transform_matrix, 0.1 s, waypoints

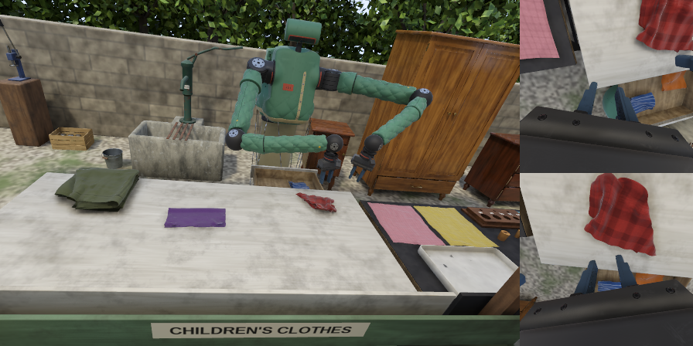R 698 121 906, 2 4 -100, 30 -95 -3, 34. L 667 293 916, 4 -20 -98, -36 -92 18, 33. Base. Camera 1838 -406 1565, -86 14 -48, 9 99 12
right matrix: 0.953 0.301 0.018 0.698 0.301 -0.953 0.042 0.121 0.030 -0.035 -0.999 0.906; gripper: 0.034
left matrix: 0.931 -0.363 0.038 0.667 -0.349 -0.915 -0.203 0.293 0.109 0.175 -0.979 0.916; gripper: 0.033
base: 0.000 0.000 0.000

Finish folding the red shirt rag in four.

right matrix: 0.987 0.162 0.013 0.717 0.162 -0.987 0.018 0.133 0.016 -0.015 -1.000 0.894
left matrix: 0.970 -0.238 0.056 0.685 -0.222 -0.953 -0.205 0.306 0.102 0.186 -0.977 0.911
base: 0.000 0.000 0.001
